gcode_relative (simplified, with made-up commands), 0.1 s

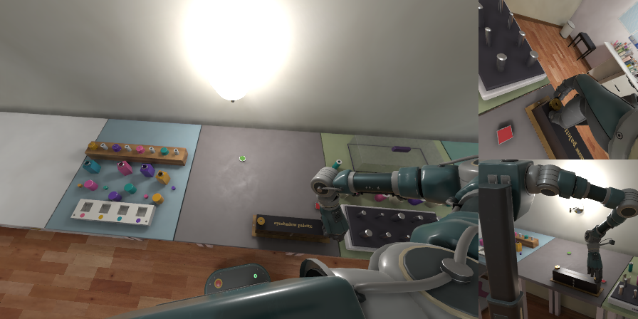R 228 -363 87, -1 0 -100, -95 -30 1, 33, tips 15 23 124, 23 71 125, 7 70 125, -10 40 66, -21 39 60. Base. Camera 120 -17 822, 52 -9 -85, -17 -99 0

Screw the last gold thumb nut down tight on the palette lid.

G91 G1 X0.7 Y0.1 Z-0.1 A0.3 B-0.3 C10.2 S32.2
